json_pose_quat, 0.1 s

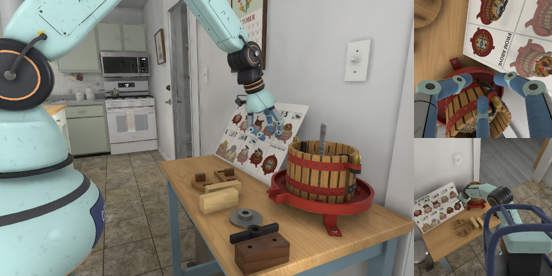R 615 81 186, 39 0 -92, 89 -25 38, 37, tips 0 -26 146, 23 13 147, -23 13 146. Base. Camera 149 -559 351, 35 91 -22, 93 -37 -2
{"arm": {"position": [0.615, 0.081, 0.186], "rotation": [0.121, 0.774, 0.601, 0.159], "gripper": 0.037, "thumb": [0.000, -0.026, 0.146], "index": [0.023, 0.013, 0.147], "middle": [-0.023, 0.013, 0.146]}, "base": [0.000, 0.000, 0.000]}

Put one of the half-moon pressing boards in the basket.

{"arm": {"position": [0.596, 0.099, 0.177], "rotation": [0.097, 0.841, 0.493, 0.199], "thumb": [0.000, -0.027, 0.146]}}
